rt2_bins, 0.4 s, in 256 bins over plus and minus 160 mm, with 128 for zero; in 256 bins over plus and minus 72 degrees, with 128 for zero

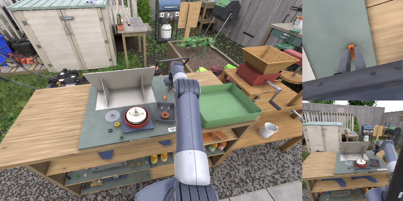R 764 -177 43, 26 1 -97, 1 -100 0, 12. Base. Camera 22 135 690, 70 -15 -70, -22 -98 0

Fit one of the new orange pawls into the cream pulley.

0 88 148 174 128 128 128 254 128 128 128
